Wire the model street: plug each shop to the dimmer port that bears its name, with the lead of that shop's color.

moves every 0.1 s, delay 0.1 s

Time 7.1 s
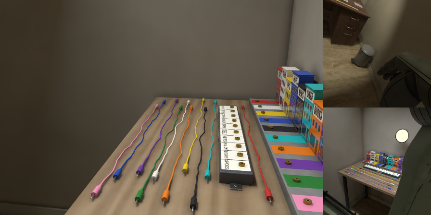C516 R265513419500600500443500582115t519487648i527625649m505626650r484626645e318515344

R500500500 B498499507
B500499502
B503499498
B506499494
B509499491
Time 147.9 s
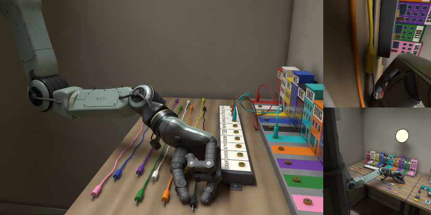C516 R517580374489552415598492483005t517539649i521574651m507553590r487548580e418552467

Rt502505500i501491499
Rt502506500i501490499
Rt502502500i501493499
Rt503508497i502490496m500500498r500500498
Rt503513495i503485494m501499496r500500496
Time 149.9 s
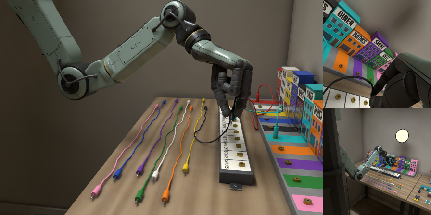C516 R542549415504597475581482444000t518544649i522568651m508554576r486551568e442542465

R525494542522509488500
R527495543521508488500
R528499545521508488500
R530505544521508488500
R535520532521508489500
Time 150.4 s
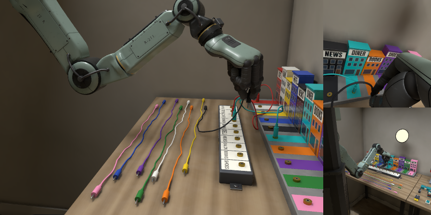C516 R559546440526596512566491425000t518544649i522568651m508554576r486551568e448539469

R537533517519508490500
R525538506512505493500
R511536501
R502522499
hold
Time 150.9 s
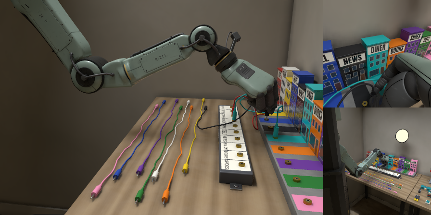C516 R574562451541585533557504418000t518544649i522568651m508554576r486551568e449539470

Rt503514496i502486495r500500499
R500500498500500499500t502509497i501491497
Rt502508498i501492498
Rm500500501r500500501
Ri501491497
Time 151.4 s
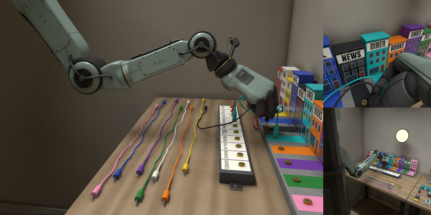C516 R574563450542584533557503418000t518544649i522568651m508554576r486551567e448540470

R501501501
R507501507
R513501511500500501500
R511502509
R505504505
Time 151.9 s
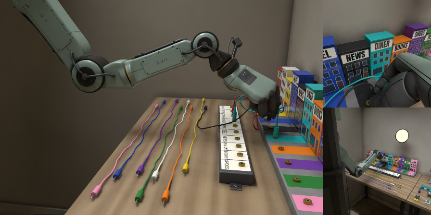C516 R577564453542585533557503418000t518543649i522568651m508554577r486552568e451538471

R501505502
R500505500
R500505500
R500504500
hold
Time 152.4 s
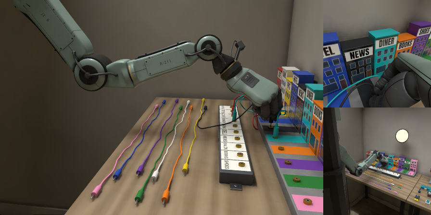C516 R579566454542585533557503418000t518543649i522568651m508554577r486552568e451538472

hold
hold
hold
R499504501498500499500t502512497i502487496
R499506501497500498500t502514496i502485495
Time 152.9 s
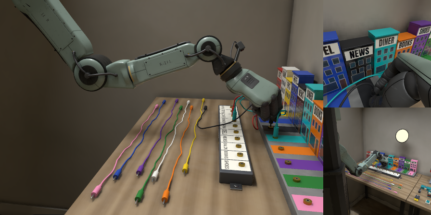C516 R579567454542585533557503418000t518543649i522568651m508554577r486552568e451538472

R499508501t503517495i503482494
R499510501t503520493i504479492
R500509500t503523492i504477491m500500499r500500499
Rt503526490i504474489
Rt504528489i505472487
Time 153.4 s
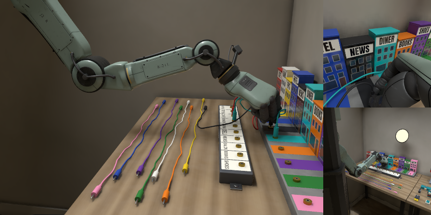C516 R579568454544585530557500418000t519544649i522567651m508554576r486552568e450539472

Rt504529488i505471486
hold
Ri505471487
R500507500
R500510500
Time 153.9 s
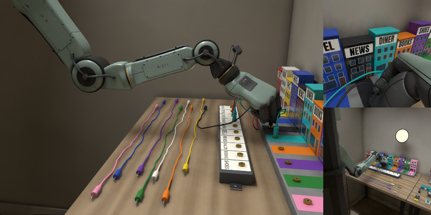C516 R579569454544585530557500418000t519544649i523567651m508554576r486551567e450539472

R500514500
R499517500
R499517500
R502509504500500500500t505517493i504478490
R502500504t505513495i503483492m500500501r500500501
